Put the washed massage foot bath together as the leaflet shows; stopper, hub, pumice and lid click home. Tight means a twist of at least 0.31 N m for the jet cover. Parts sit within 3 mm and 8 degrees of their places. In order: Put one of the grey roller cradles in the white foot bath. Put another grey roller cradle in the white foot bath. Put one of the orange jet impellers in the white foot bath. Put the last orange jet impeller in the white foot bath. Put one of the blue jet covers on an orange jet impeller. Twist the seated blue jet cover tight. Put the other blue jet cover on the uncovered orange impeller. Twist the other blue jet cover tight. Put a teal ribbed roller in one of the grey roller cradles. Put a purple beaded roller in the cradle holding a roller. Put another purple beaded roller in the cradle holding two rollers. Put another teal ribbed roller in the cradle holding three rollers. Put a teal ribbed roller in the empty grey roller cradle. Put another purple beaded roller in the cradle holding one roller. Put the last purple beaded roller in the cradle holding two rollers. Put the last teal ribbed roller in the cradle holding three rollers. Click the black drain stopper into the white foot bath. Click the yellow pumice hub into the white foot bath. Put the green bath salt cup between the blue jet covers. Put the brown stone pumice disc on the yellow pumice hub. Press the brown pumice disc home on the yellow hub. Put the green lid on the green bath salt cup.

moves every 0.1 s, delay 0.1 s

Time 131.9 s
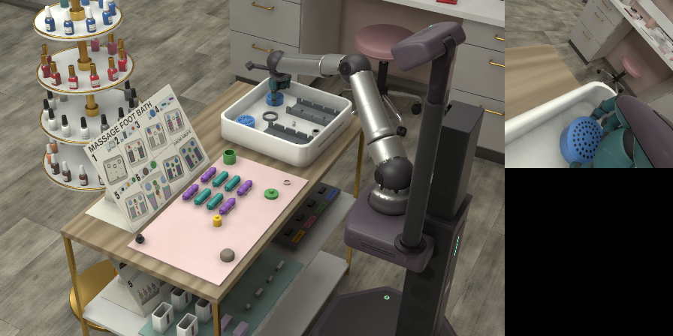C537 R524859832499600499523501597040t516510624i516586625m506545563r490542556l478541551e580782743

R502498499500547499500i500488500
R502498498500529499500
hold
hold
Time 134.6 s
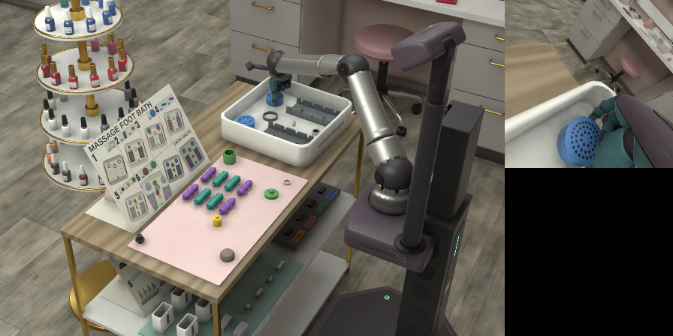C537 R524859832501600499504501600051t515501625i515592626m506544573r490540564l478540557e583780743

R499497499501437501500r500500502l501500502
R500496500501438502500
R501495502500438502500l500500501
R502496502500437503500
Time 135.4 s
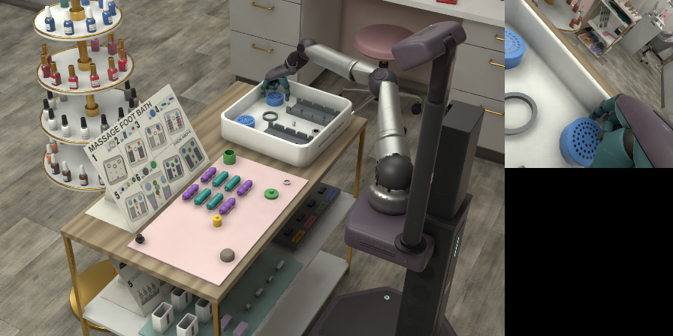C537 R524858832501600501403501524051t515502625i515592626m506544574r490540566l479539560e607805761

R501500498
hold
hold
hold
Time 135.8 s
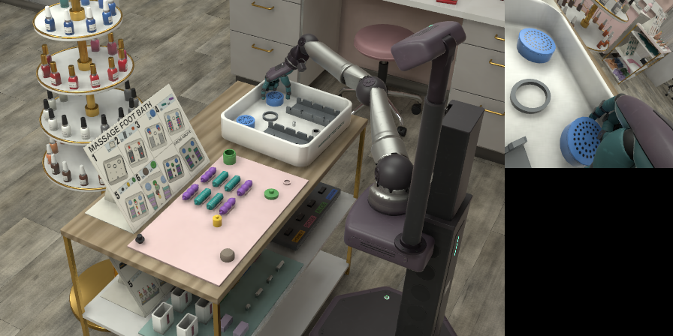C537 R524859832500600500400500499051t515502625i515592626m506544574r490540566l479539560e600812762

hold
Rt500504500i499497500
hold
Rt500504500i500497500
Rt500504500i500497500
Rt500504500
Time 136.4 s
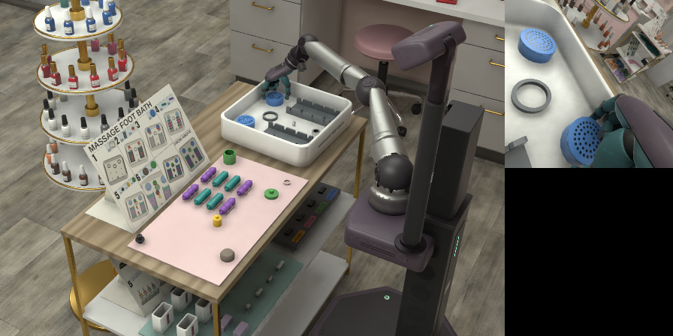C537 R524859832500600500400500499045t515506625i515589626m506544574r490540566l479539560e599812762

Rt500504500i500502500
Rt500504500
hold
Rt500503500i500501500
Rt500503500i500496500m500500499r500500499l500500499
Rt501509499i501490500m500500497r500500497l500500498
Rt501515498i501484500l501500497
R500499499500503500500i501486500m500500497r500500497l501501497
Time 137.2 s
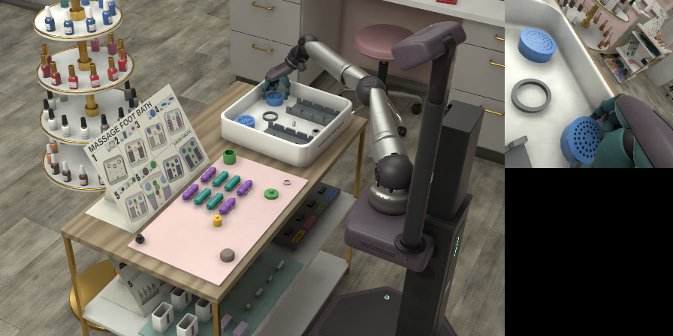C537 R524859832500600500400500499040t515512624i515589626m506544573r490540565l478539559e599812762

R500499499500512500500t501516498i501484499m500500497r500500497
R500499499500524500500t501517498m500500497r500500497l501501498e530482497
R501498498501538500500m500500497r500500497l500500498
R501498498501549500500m500500497r500500497l500500498
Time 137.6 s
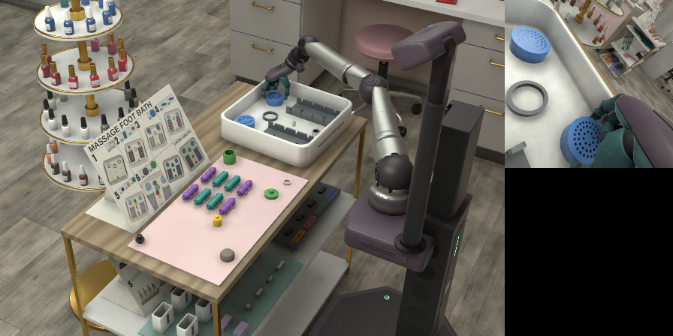C537 R524859832501600499400501510039t515512624i515587625m506544569r490540561l479540555e603809762

R501499498501555501500
R501499498501558501500m500500497r500501497l500501498e491440472
R501499499500559501500
R501499499500559501500
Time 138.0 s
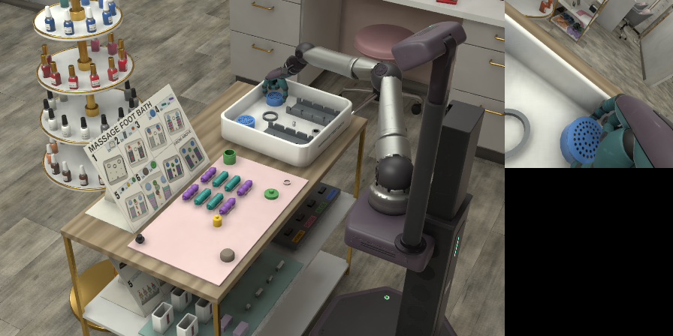C537 R524859832501600500421501561039t515512624i516587625m507544566r490541558l479540553e609793756

R501499500501560501500m500501498r499501499l500501499
R502498500501558500500e441477470
R502497500502551500500
R502497501502541500500i500485500r500501499
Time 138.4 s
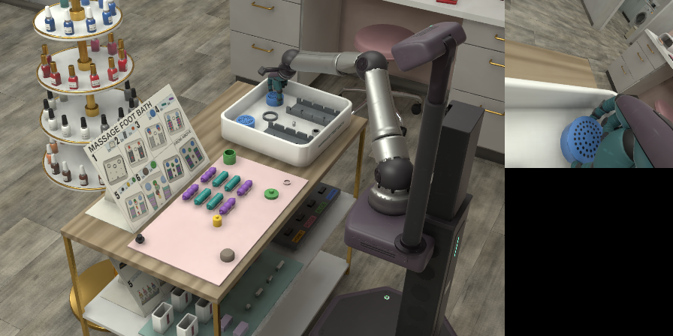C537 R524859832500600499473501596039t515512624i515588625m507545563r490542556l478542551e593779746

R502498501501530500500
R502498501501522500500
R502498500500517499500
R502498500500515499500
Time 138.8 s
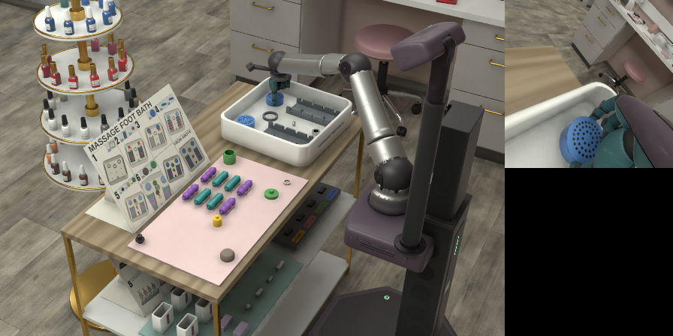C537 R524859832499600500512500599039t516511624i516587626m507545563r490543556l478542551e582779742

R502498500500514499500
R502498500500514500500
R503498500500514500500
R503498500500514500500
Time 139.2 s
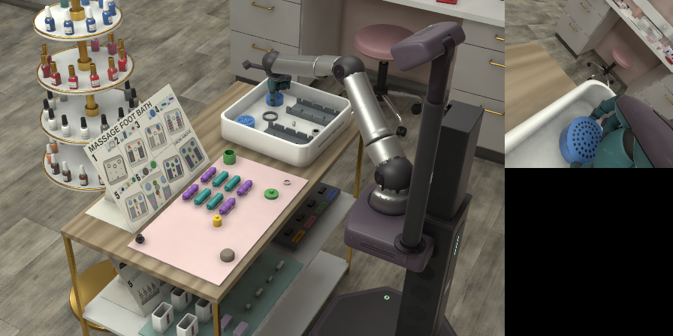C537 R524859832500600500527500596039t515511624i516587626m507545563r490543556l478542551e577781742

R503498500500514500500t503517498
R502498500500513500500
R502498501500511500500
R502499500500509500500
